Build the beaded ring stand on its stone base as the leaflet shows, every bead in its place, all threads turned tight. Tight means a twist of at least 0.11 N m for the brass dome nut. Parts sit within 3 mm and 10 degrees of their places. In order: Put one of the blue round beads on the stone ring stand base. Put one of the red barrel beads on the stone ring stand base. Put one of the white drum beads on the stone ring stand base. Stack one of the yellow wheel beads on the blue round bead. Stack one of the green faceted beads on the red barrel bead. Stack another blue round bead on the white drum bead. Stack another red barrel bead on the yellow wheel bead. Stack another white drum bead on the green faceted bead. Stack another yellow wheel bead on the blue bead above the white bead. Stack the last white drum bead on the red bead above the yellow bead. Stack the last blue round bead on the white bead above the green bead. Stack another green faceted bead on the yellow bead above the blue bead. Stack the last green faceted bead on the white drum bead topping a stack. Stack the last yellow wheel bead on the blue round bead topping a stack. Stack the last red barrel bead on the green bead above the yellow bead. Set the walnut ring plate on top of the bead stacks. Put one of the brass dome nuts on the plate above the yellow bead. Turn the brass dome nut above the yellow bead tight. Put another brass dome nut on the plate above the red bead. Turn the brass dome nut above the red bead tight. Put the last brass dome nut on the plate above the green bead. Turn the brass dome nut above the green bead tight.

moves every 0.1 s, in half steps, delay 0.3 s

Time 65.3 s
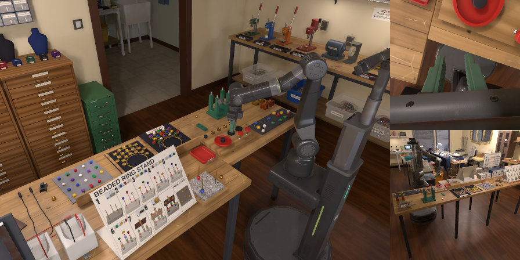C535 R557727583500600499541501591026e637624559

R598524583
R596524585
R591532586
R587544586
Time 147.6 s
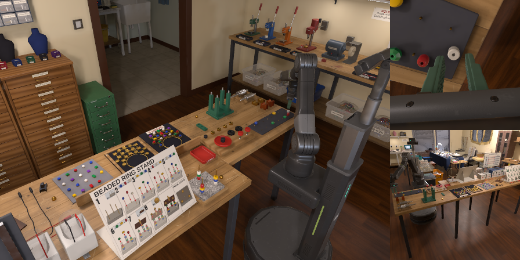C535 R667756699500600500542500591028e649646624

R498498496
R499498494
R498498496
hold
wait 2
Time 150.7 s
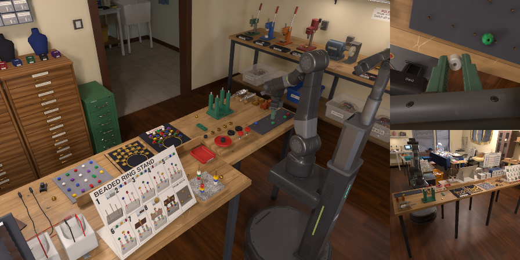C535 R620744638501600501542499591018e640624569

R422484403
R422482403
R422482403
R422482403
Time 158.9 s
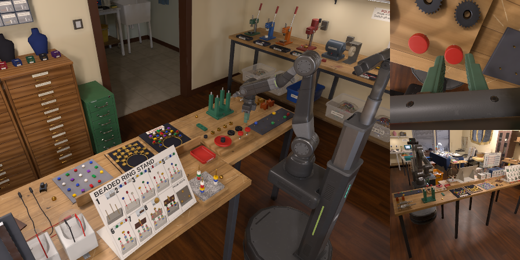C535 R585744632500600499542501591027e628626573

R565546589
R552538574
R535524548
R514510522
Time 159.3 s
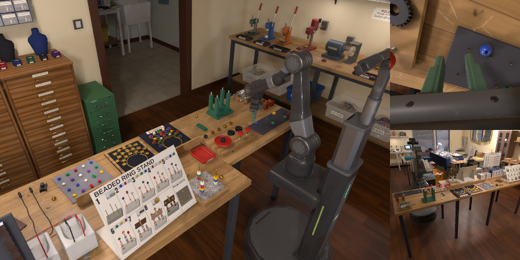C535 R598753650499600499542501591027e624630589

hold
hold
hold
hold
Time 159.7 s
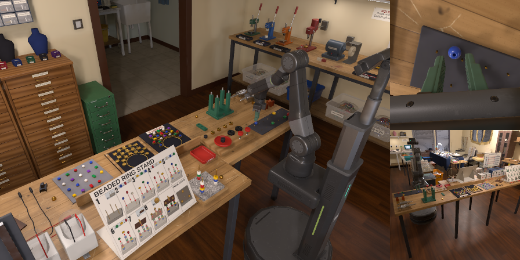C535 R602756657500600500542500591027e623632595

hold
R500498496
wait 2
R500500498
hold
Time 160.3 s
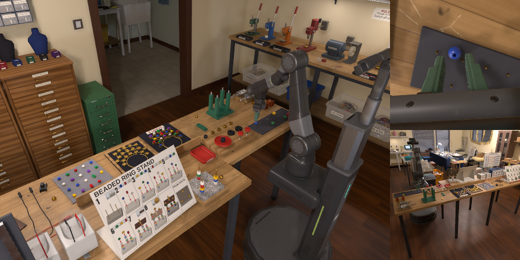C535 R602756657500600500542500591027e623632594

R500502498
R502516498
R502530498
R502534500
R502532500500500500489
R500518498
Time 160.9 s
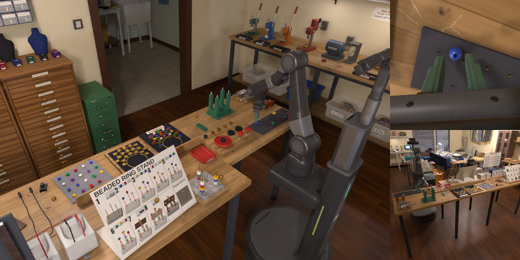C535 R603759656500600500542500591027e622634597

hold
R500498498
hold
hold
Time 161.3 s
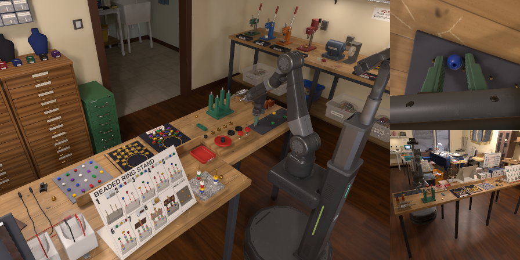C535 R603765657500600500542500591020e620635599

R500494498
R500468498
R495442491
R472436459
R447444428
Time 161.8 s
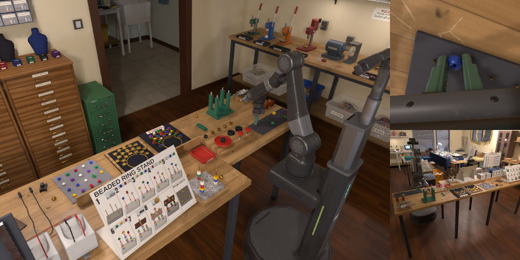C535 R602763657500600500542500591020e621634598

R433454410
R428462406
R428466404
R428466404
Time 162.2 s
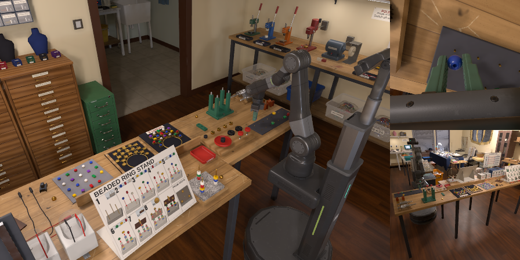C535 R592749643500600500542499591020e624629583

R428466404
R428468404
R426466404
R426466406
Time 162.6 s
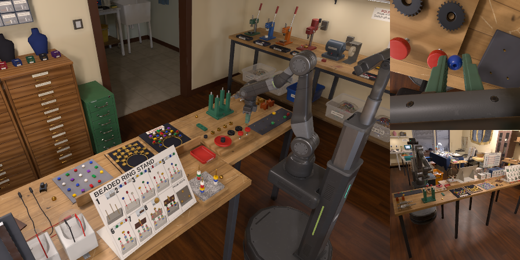C535 R578743625501600501542499591020e627626570

R428466404
R428466404
R428468406
R426468406
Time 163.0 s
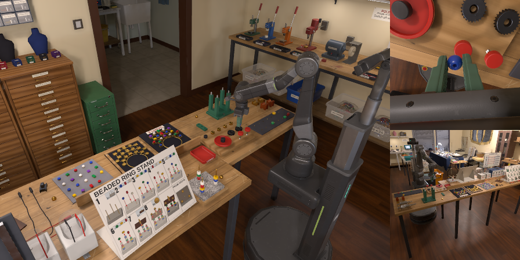C535 R562735604500600501542499591020e628625564

R426468404
R428470404
R428478402
R428488400
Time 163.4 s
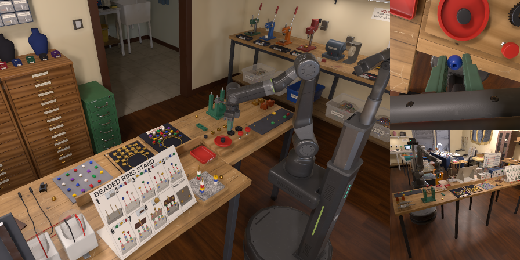C535 R546728583500600501542499591020e623626559

R431502396
R435512395
R437518395
R437520397
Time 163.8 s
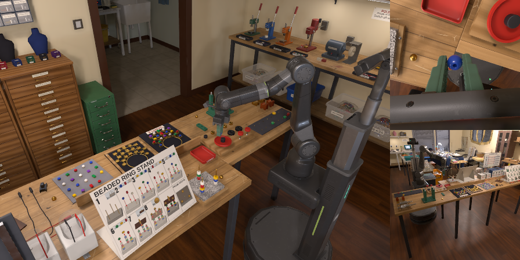C535 R530724560500600500542499591020e613629553

R437522397
R438522399
R449518414
R463514436
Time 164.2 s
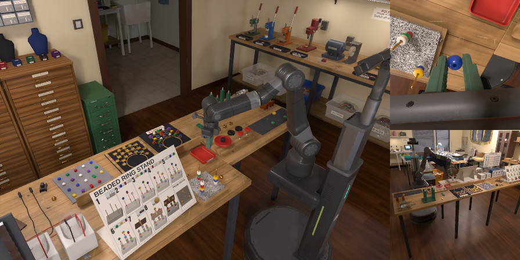C535 R515727537501600500542499591020e599635543

R480508466
hold
hold
hold
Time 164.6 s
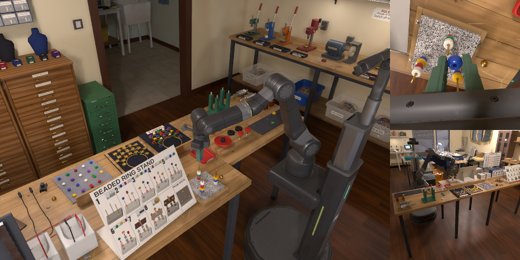C535 R505731520500600500542500591020e591642536

hold
hold
hold
hold
R504498502
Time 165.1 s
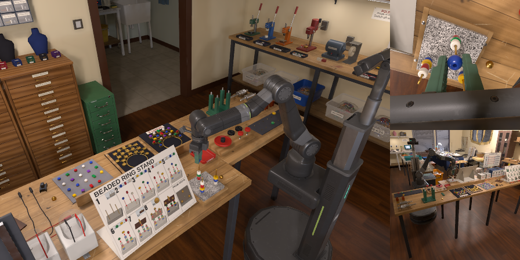C535 R505731520500600500542500591020e591642536

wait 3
R506512499
R508524499
R506524499
R504520500
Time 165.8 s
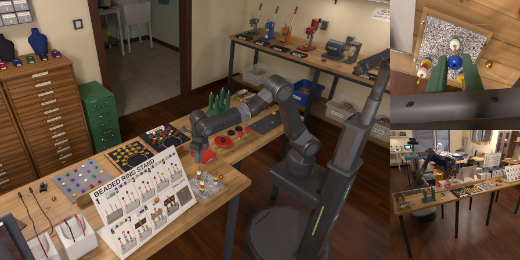C535 R505732520500600500542500591020e591641536

R504528500
R502540502
R502542502
R502536502
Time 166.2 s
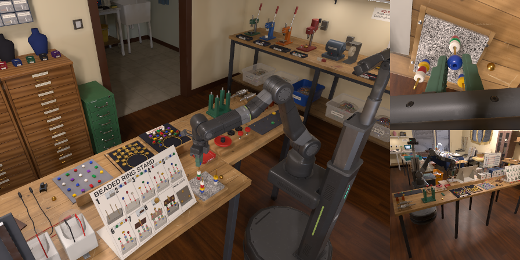C535 R506737519500600500542500591020e590642535

R502520500
R502506500
hold
hold
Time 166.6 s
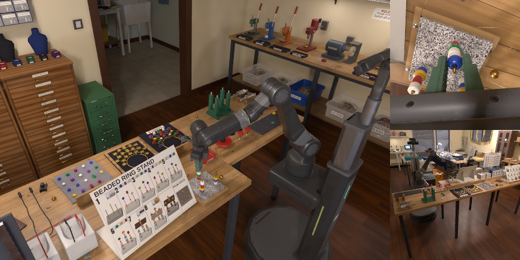C535 R506746519500600500542500591020e587644534

hold
R502498502500500500510
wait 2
R502498500
R502492500
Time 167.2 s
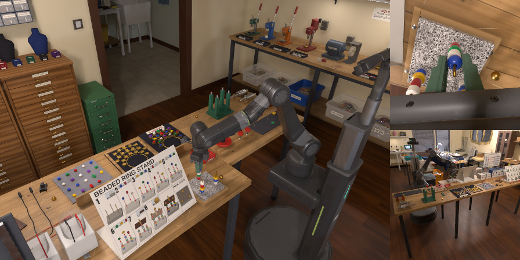C535 R506746520500600500542500591022e587645534

R502466500
R507440507
R531432531500494500500
R556438560500488500500
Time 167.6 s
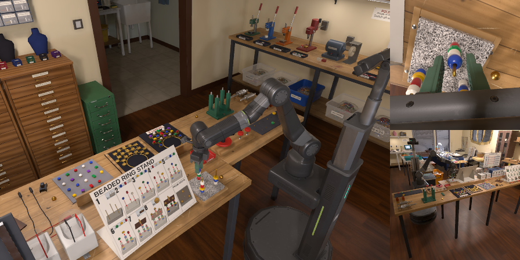C535 R506743520500600500542500591030e588644535

R574454582500486500500
R581470591500484500500
R584478595500484500500
R584482595502484500500
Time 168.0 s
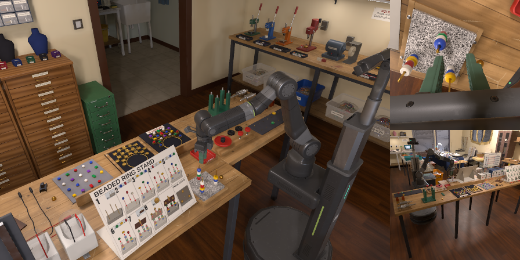C535 R517730531500600500535500594030e601635543

R586490596502484498500
R586498596500484498500
R586510596500482500500
R587520594502482500500
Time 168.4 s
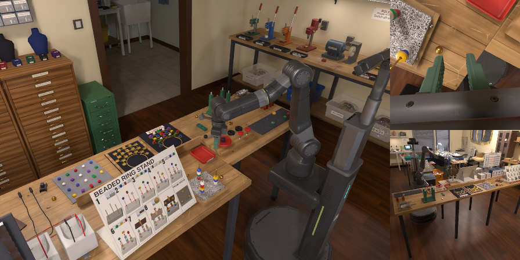C535 R533727550499600500524500597030e619627552

R585526593502482498500
R585528593502482498500
R585528593502482500500
R585528593500484500500
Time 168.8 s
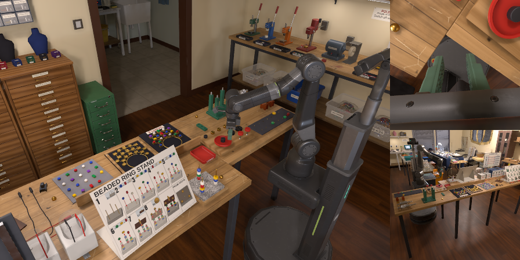C535 R554730573500600500509500600030e632624558

R584528595500484498500
R584528595502482498500
R583528593502482500500
R585528593502484500500
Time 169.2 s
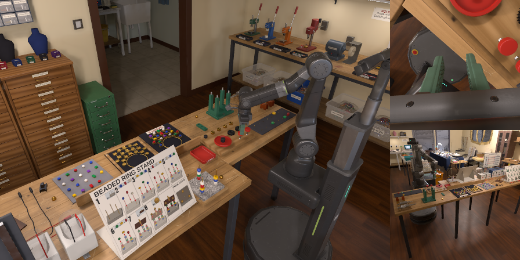C535 R570736591499600499498501600030e639624560

R584530595502484498500
R584530595502484498500
R585530593502482498500
R585528593504482498500
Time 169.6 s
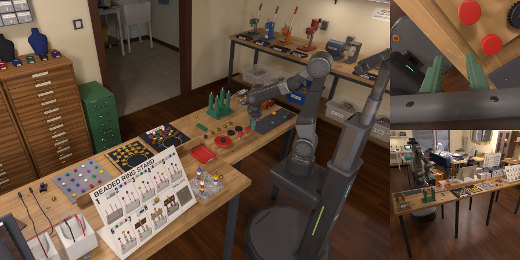C535 R589742612499600499485501599030e639624563

R584528595504484498500
R584530595502484498500
R584530595502482498500
R583528591502482498500
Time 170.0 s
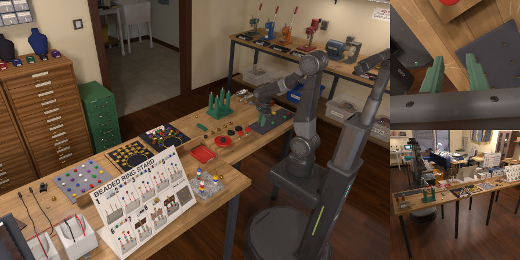C535 R608748632499600499472500596030e635625574

R570524576502486498500
R554518558502490498500
R529510533
R509502511500498498500
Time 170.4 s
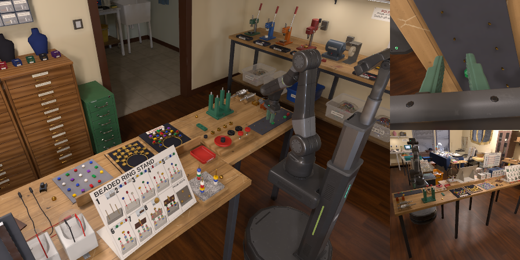C535 R626755652499600499460500592030e634629591

hold
hold
hold
hold
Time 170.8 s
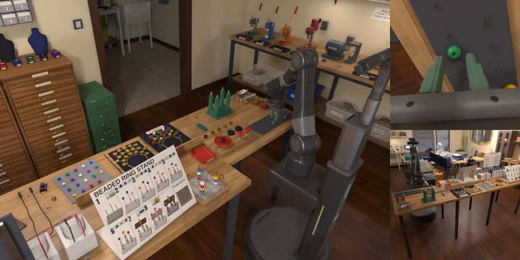C535 R631756658500600500457500590030e635630595

R498500498
hold
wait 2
R500516496
R500532496
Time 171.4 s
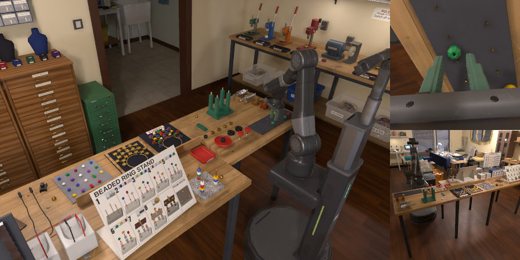C535 R631757658500600500457500590030e634631595

R500536498
R500532498500500500486
R500520498
hold
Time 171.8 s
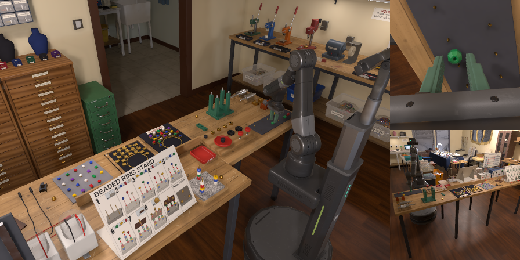C535 R631762658500600500457500590030e633632599

hold
R500494498
R498466496502500500494
R493438487
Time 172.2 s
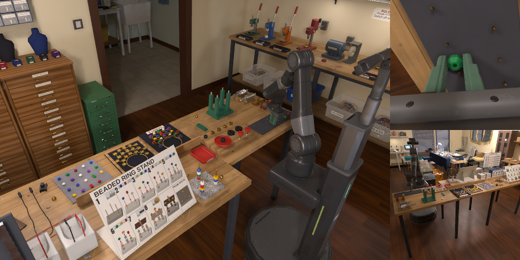C535 R631765658500600500457500590021e632633601

R469436452500502500500
R442452417
R430466400500502500500
R427474396
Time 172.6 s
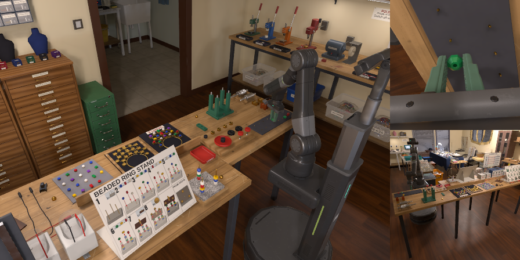C535 R626753651500600501458500591021e634629590

R425476393498502502500
R425476393498504502500
R427476394
R427476394498502502500
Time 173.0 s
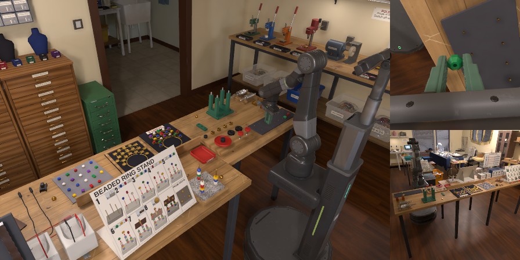C535 R611748631500600501459499591021e637624570

R427476394
R425476393498502502500
R425478393
R425478395498504502500
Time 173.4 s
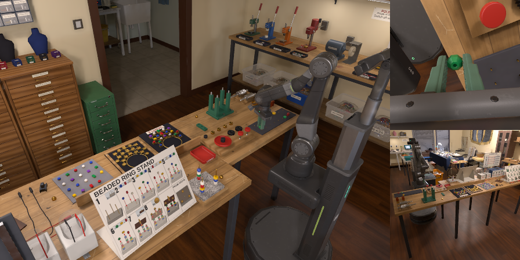C535 R595742607500600501460499592021e646623559

R425476395
R427476396496502500500
R425476395496502500500
R425476395498502502500
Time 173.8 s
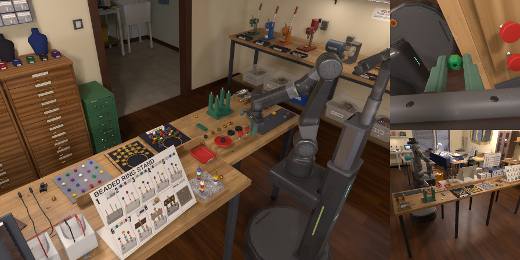C535 R579737584500600502463499593021e648623558

R425476393498502502500
R425478393498504500500
R425480395498504500500
R423482395
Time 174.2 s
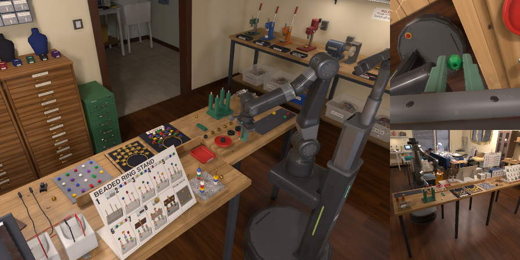C535 R560731558500600501464499593021e640624557

R423490395498502502500
R421500395
R420508397498502500500
R422516401498504500500
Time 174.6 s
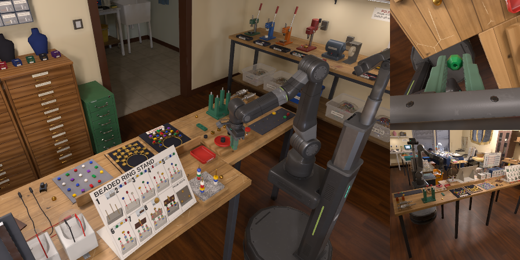C535 R543728535500600501466499594021e626626550

R432516416
R450512436
R473506467
R491502491
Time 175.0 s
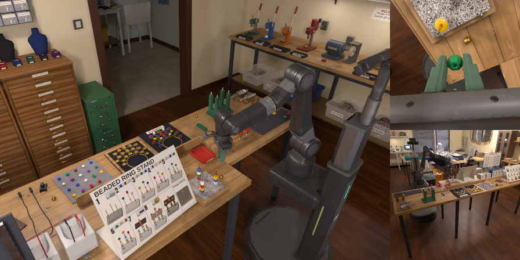C535 R529731516501600501468500595021e609632539

hold
hold
hold
hold
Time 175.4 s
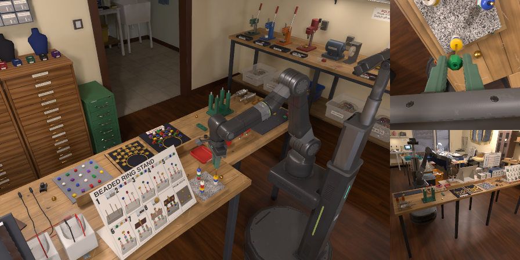C535 R525731512500600500468500595021e606634536

R502500502
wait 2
R502498502
hold
R504502502
R506514505
R508524505
R506522505
R504520502
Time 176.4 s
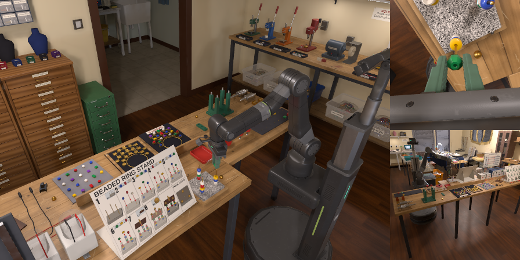C535 R526733512500600500468500595021e606634536

R502534502
R502550502
R502552502
R502542500
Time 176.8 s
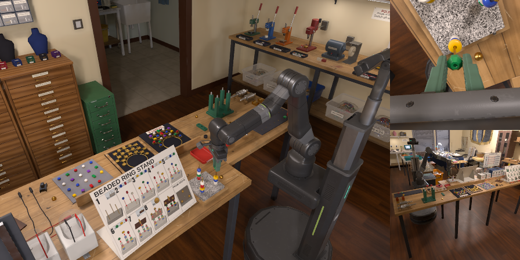C535 R527739513500600500468500595021e604635535

R502522500
hold
R502498502
hold
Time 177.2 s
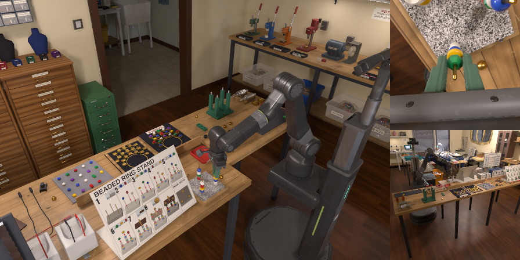C535 R527749512500600500468500595021e600637533

R500498502500500500510
R502498502500500500508
hold
hold
R500494500
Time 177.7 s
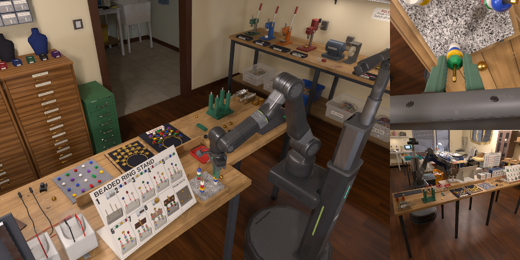C535 R527748513500600500468500595021e600637533

R500468500
R506440505
R524426525
R543428547
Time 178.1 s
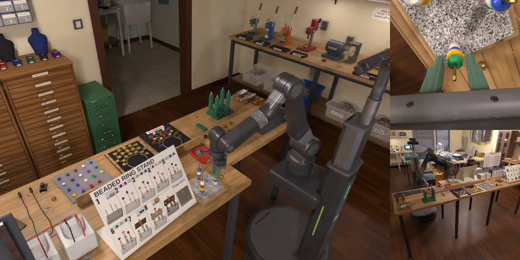C535 R527744513500600500468500595029e601636534

R565450571
R579476587
R583492593
R580502595
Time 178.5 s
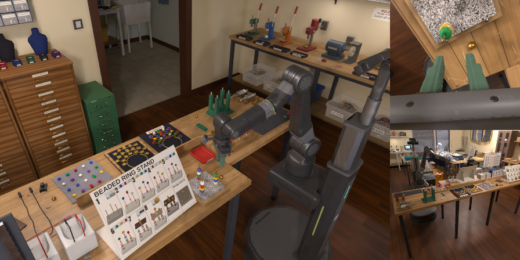C535 R538731525500600500468500595029e615629543

R578510599
R578514599
R578516599
R576518601
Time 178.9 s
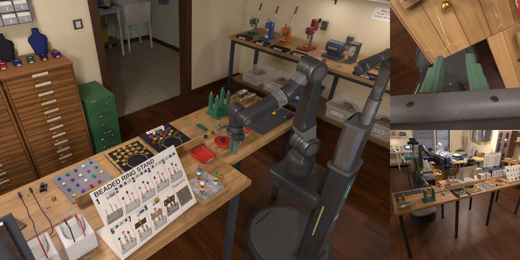C535 R553731543500600499468500595029e632624553

R576520601
R576520599
R576518599
R576518601
